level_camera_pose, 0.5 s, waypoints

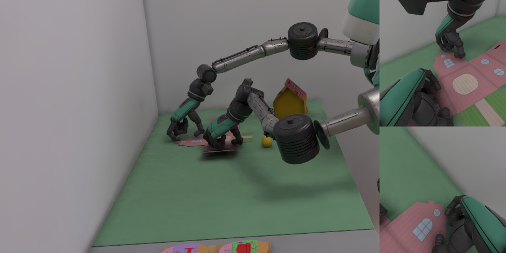R -75 595 1955, 9 100 3, -99 9 -14, 27, tips 16 18 107, 16 77 108, 6 43 74, -9 40 66, -21 39 60. L 40 597 1854, 9 92 37, 98 0 -22, 26, tips 16 -19 106, 16 -75 107, 6 -43 75, -10 -40 66, -21 -39 60. Base. Camera 1375, -3 27 96, 99 12 0
R481649739509600503401509486027t500500500i500500500m500500500r500500500l500500500 L510649713509592537598500478026t500500500i500500500m500500500r500500500l500500500 B500500500

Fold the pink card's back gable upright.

R482648739509600503402510486026i500497499m500501501 L510651713509593536597499477028t499501500i500500502r500500501
